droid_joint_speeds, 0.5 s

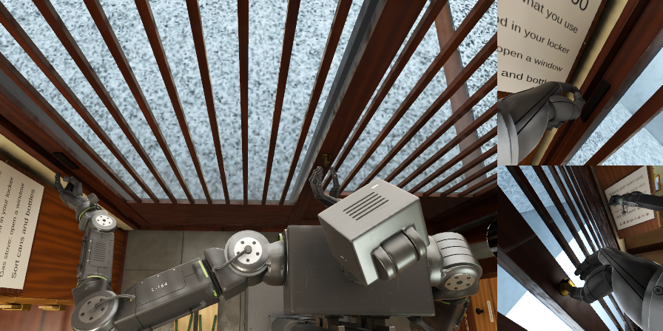R joints -30 16 -39 139 27 1 -137, 330 2 988, 94 0 34, 0 100 0, 22, tips 12 23 105, 18 57 105, 3 57 105, -10 57 102, -23 59 92. L joints 79 119 -117 102 141 29 33, 318 698 941, 93 5 -38, 5 -100 -2, 0, tips 28 -65 79, 24 -92 102, 5 -33 54, -8 -32 49, -18 -31 46. Torso joints 699. Camera -33 212 1982, 35 0 -94, 1 -100 0

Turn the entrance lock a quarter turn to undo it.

[0.08, -0.04, 0.04, -0.03, 0.01, -0.06, 0.04, 0.90, 0.001, 0.015, 0.000, 0.000, -0.018, 0.000, 0.000, -0.018, 0.000, 0.000, -0.018, 0.000, 0.000, -0.015, 0.000, 0.00, 0.00, 0.00, 0.00, 0.00, 0.00, 0.00, 1.00, 0.000, 0.000, 0.000, 0.000, 0.000, 0.000, 0.000, 0.000, 0.000, 0.000, 0.000, 0.000, 0.000, 0.000, 0.000, 0.000]
